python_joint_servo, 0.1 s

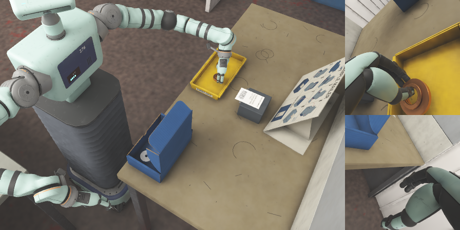R joints 35 101 -47 116 104 -34 7, 431 -371 1042, 7 3 -100, 88 48 7, 62, tips 13 2 105, 18 76 106, 4 77 105. L joints 36 59 -21 61 123 -91 -43, 507 435 946, -1 2 -100, -48 88 2, 9, tips 13 -29 104, 18 -51 105, 4 -51 105. Torso joints 329. Base. Camera 816 -519 2063, -29 48 -83, 85 52 0
right.servo_j([0.604, 1.764, -0.820, 2.020, 1.812, -0.593, 0.122])
right.gripper.move(0.062)
right.move_thumb(0.013, 0.002, 0.105)
right.move_index(0.018, 0.076, 0.106)
right.move_middle(0.004, 0.077, 0.105)
left.servo_j([0.630, 1.033, -0.367, 1.068, 2.154, -1.591, -0.749])
left.gripper.move(0.009)
left.move_thumb(0.013, -0.029, 0.104)
left.move_index(0.018, -0.051, 0.105)
left.move_middle(0.004, -0.051, 0.105)
torso.move(0.329)
base.move(0.000, 0.000, 0.000)

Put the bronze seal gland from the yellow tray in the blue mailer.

right.servo_j([0.602, 1.768, -0.820, 2.022, 1.813, -0.589, 0.119])
right.move_index(0.017, 0.076, 0.105)
left.servo_j([0.626, 1.107, -0.362, 1.216, 2.194, -1.609, -0.618])
left.gripper.move(0.000)
left.move_thumb(0.014, -0.042, 0.099)
left.move_index(0.017, -0.041, 0.101)
left.move_middle(0.004, -0.048, 0.103)
